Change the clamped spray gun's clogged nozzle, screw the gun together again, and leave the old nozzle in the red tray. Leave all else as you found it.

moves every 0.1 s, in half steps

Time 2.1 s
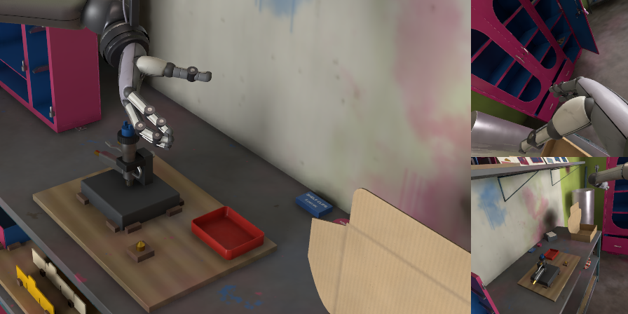C531 R487611467590520461457540419080t513490603i518589604m503590605r489590602e387591486

R498498500
B502502498
B507507494
B514515489
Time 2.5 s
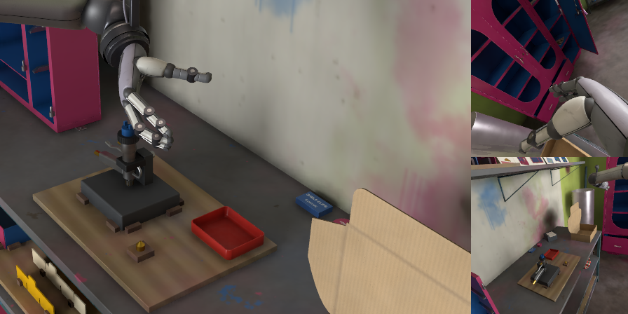C531 R487611467590520461456540420080t513490603i518589604m503590605r489590602e387591487

R494498510 B522523483
B529529477
B536535473
B541540469
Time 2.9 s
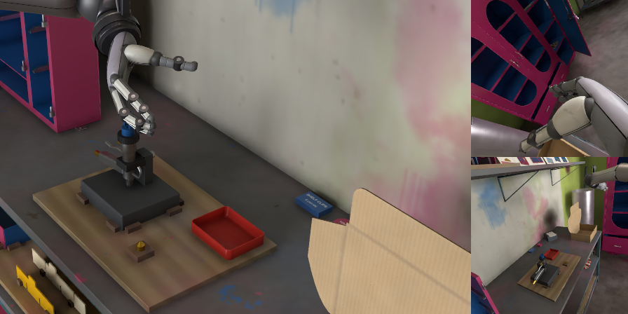C531 R481611476587520455450540423080t513490603i518589604m503590605r489590602e383591500

B545544465
B547546463
B549548461
B551549461
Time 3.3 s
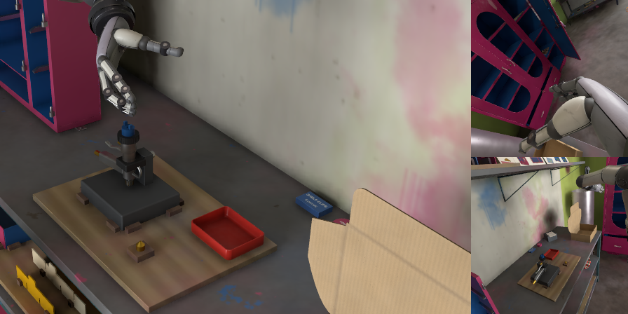C531 R475611487582520446443540428080t513490603i518589604m503590605r489590602e380591522

B551549461
B549547462
B545545464
B542541467
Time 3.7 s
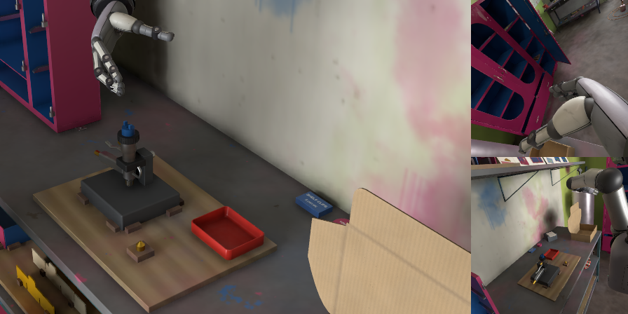C531 R470611502575520437435539435080t513490603i518589604m503590605r489590602e380591546

B537536471
B531531476
B524525481
B517518486
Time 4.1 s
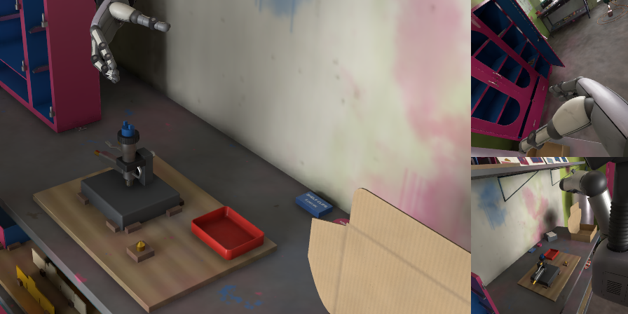C531 R468611511570520432431539440080t513490603i518589604m503590605r489590602e381591562

B510510492
hold
hold
hold
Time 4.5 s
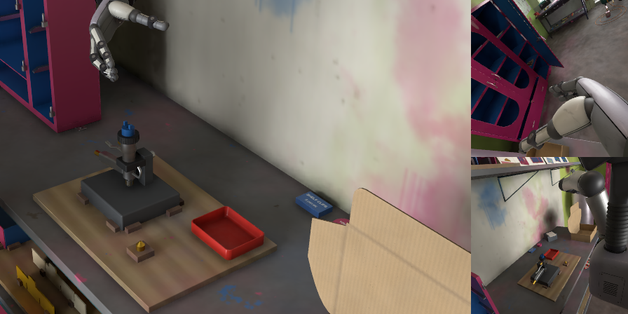C531 R468611511570520431430540441080t513490603i518589604m503590605r489590602e381591565

hold
hold
R504506514498498504500
R513516522498494510500
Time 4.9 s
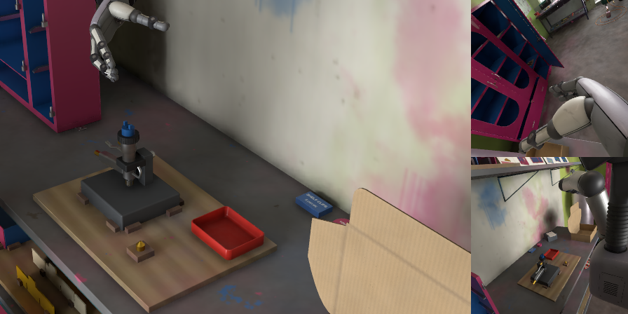C531 R468611511570520431430539440080t513490603i518589604m503590605r489590602e382591565

R527534539495488520500
R537550557493482528500
R544564573493476534500
R544572581493474538500
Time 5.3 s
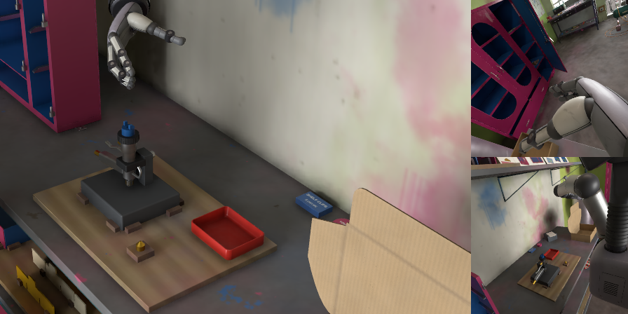C531 R473619519572528437431527433080t513490603i518589604m503590605r489590602e386592567

R540576585493472540500
R536580585491472540500
R530582587491472540500e536514509
R524584587493472540500
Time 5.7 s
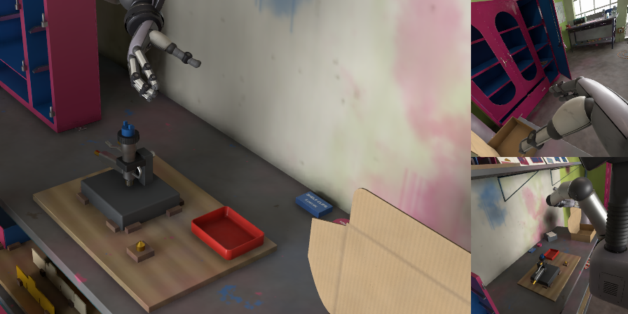C531 R481634535573544448439506421080t513490603i518589604m503590605r489590602e391595570

R518582588493472540500
R514582586495472540500
R506582586495472540500
R500580586495472540500
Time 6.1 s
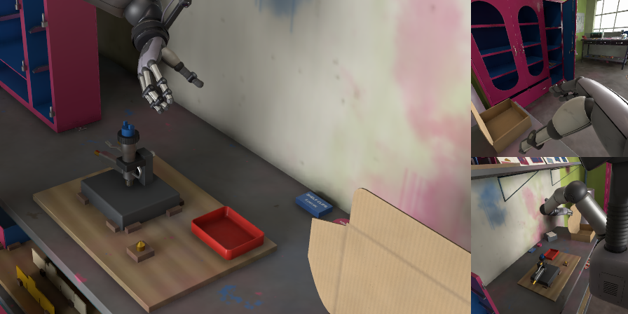C531 R483649550569559457453491412080t513490603i518589604m503590605r489590602e397598572

R494578588495470540500e526516509
R490576588497470540500e530514501
R484574586499470540500
R478572585499470540500
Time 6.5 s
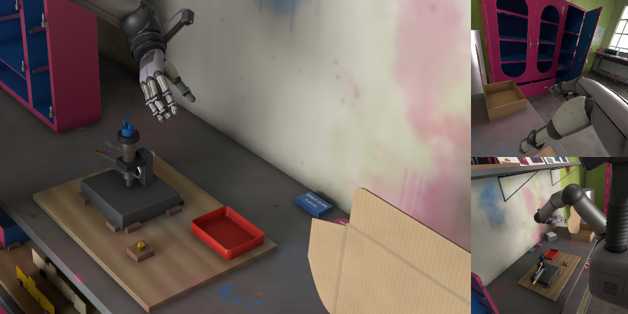C531 R481662565560573467472480406080t513490603i518589604m503590605r489590602e401601573

R472566585499470540500
R468562587501470540500
R462556585501470540500
R458554583503468540500
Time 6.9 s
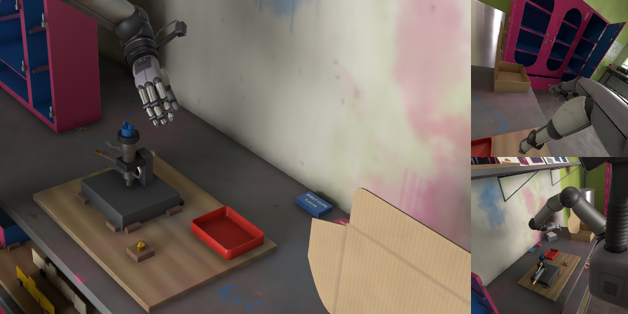C531 R476673579547585476494476403080t513490603i518589604m503590605r489590602e404604575

R454548583505468538500
R452544581505468538500e504508510
R448540581507468538500e504508510
R444538579507470540500e504508508
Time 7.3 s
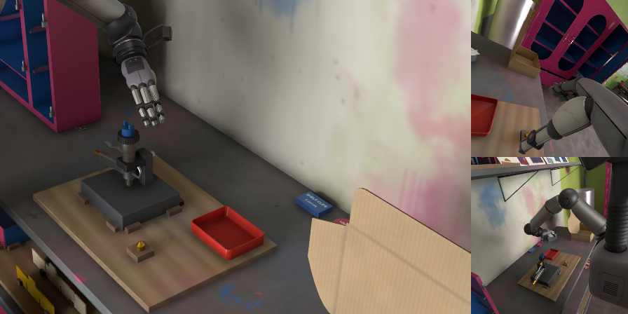C531 R467681593530594485517480404080t513490603i518589604m503590605r489590602e405605577

R442538578509470538500
R442538574511470538500
R446542569513470536500
R450542563513472534500
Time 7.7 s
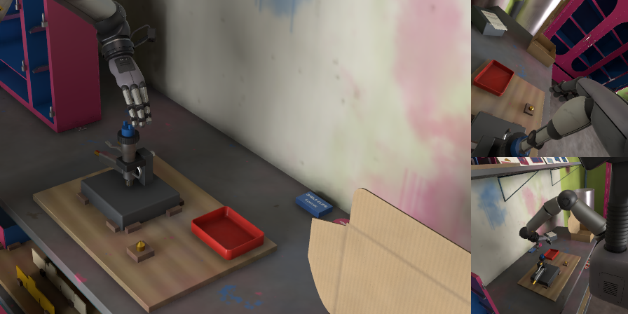C531 R458688606511599495537491407080t513490603i518589604m503590605r489590602e407607577

R459538551511478528500
R469528537509484520500
R483516520
hold
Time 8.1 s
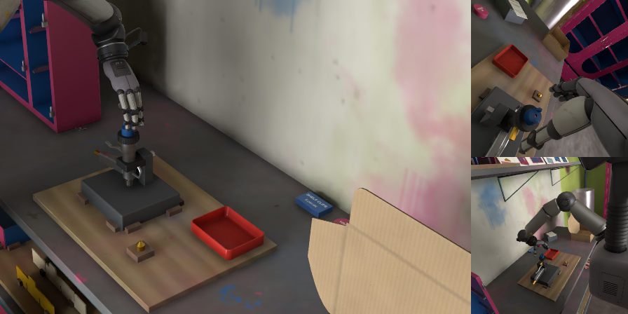C531 R453693612501600499545499411080t513490603i518589604m503590605r489590602e409609578

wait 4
R496498500
hold
R496496500500500502500
hold
hold
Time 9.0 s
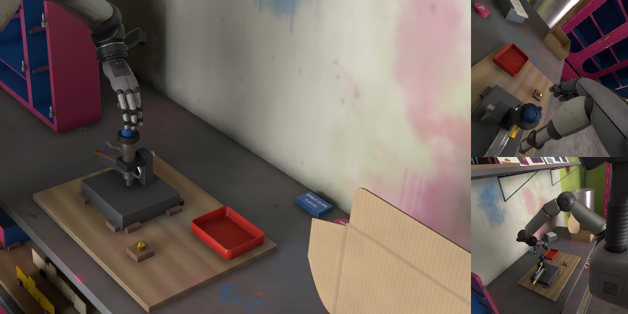C531 R452693612500600500545500411080t513490603i518589604m503590605r489590602e410609578

hold
hold
Rr500499500
Ri501500500m501500500r500483501
Ri502500500r501456489
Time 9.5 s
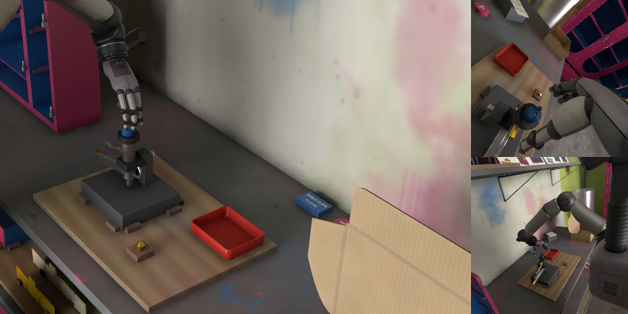C531 R452693612499600500545500411080t513490603i518589604m504590605r490579603e410609578

Rm502500500r502448464
Rr502465456
Rr501488467
hold
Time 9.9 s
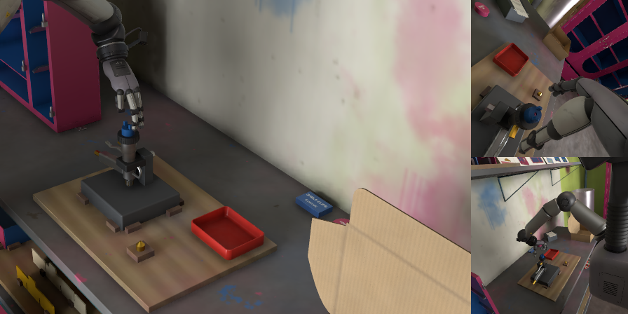C531 R452693612500600500545500411080t513489603i520589604m505590605r491534559e410609578

Rr500500495
R498500500500502498500t500504501i500494501m500496500
R496508498500514498500t500512501i500492501m500488500
R496518498500526500500
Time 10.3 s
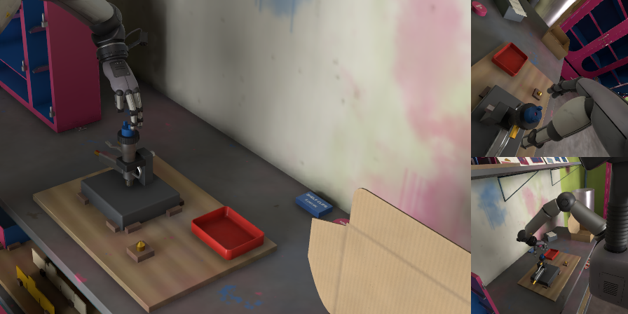C531 R452693612500600500542500409072t513497605i520582605m505582605r491534556e410609578

R494526496500540500500t500505500i500495500m500495500
R496532496500546500500t500502500i500498500m500499500e530538511
R496532496500550500500t500511501i500493501m500494500r500500498e532540509
R496528496500554500500t500504500i500499500m500499500r500500499e540542503
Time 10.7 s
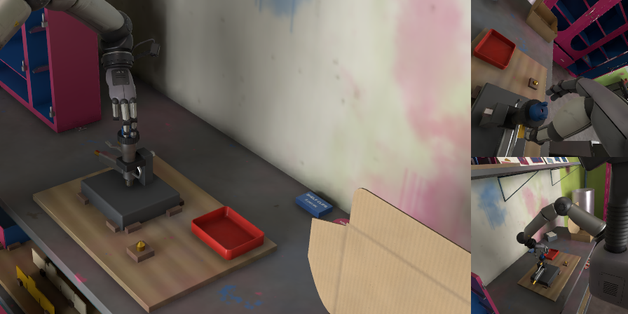C531 R452699611500600500517500401058t513505605i520576606m505576605r491534555e414614580

R496520498500566500500t500499500i500499500e552548493
R496512498500584500500m500502500r500500501e560554482
R498508500500606500500e567562472
R498506498500624500500e575568456
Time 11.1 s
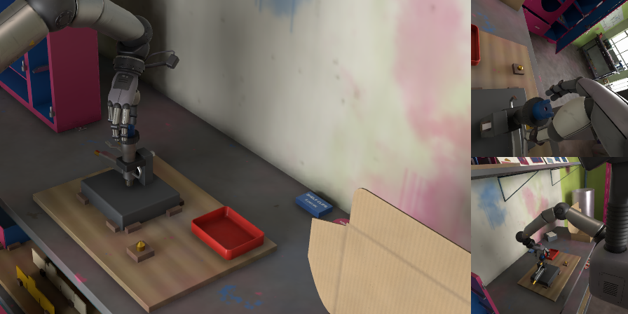C531 R451701611500600500468500405062t513502605i520577606m505578605r491534555e423623578

R498504498500636500500e580570436
R498504498498640500500e578570416
R500504496498642500500e571562400
R500504498498642500500e561556382
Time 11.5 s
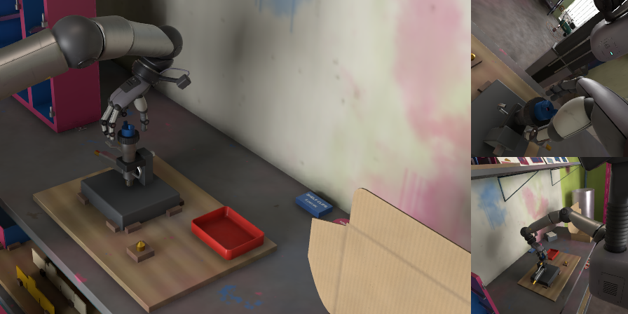C531 R451702611500600500415500448062t513502605i520577606m505578605r491534556e436634566

R498504498498644500500e551548369
R496502498498644500500e536540359
R496502500500644500500
R496500500500644500500
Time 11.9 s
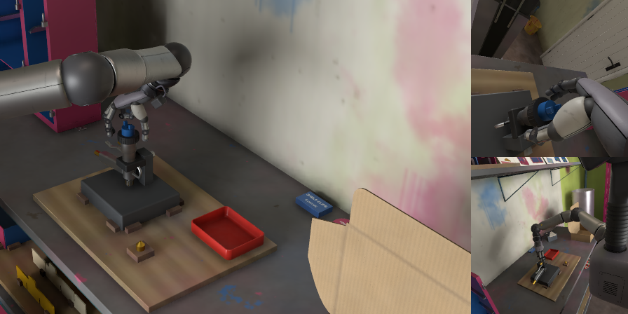C531 R452703611501600500407501536062t513502605i520577606m505578605r491534556e443641544

R496500502500644500500
R496502502500640500500
R496504502502620500500
R496502502504592500500
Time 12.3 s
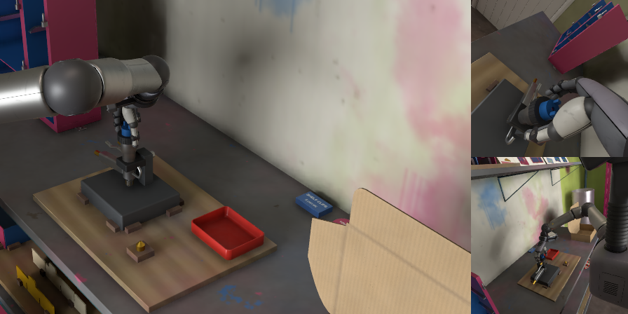C531 R452704611500600499457501590062t513502605i520577606m505578605r491534556e440636527

R496500502502556502500e487482470
R498500502502528500500
hold
hold
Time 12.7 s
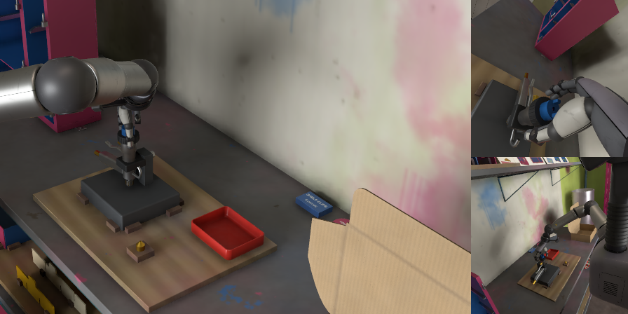C531 R452704611500600500474500597062t513502605i520577606m505578605r491534556e439634523

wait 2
R498498502t500507500i500493500m500492500
R498498502498500500500t500510500i500489500m500488500
Rt500510500i500490500m500488500
Rt500502500i500496500m500495500
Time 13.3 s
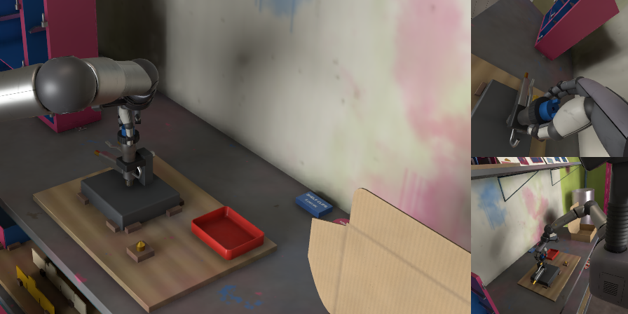C531 R452704611500600500474500597047t513509605i520569606m505569605r491534556e439634524

R498498500500498500500t500503500i500495500m500495500
R498498500500494500500t500498500i500495500m500499500
R498498500500488500500i500494500
R498498500500482500500t500507499i500497499m500496499
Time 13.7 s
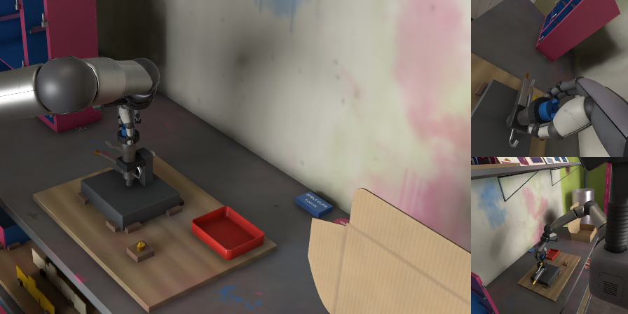C531 R452704611500600500472500596042t513510605i520564606m505565606r491534556e439634524

R498498500500472500500t501522496i499490498m500489497r500500498
R498498498500462500500t503534490i499483495m499483494
R498498500500450500500t503535489i498480495m499482494r500500497
R496498500500436500500t501535488i498478494m500480493
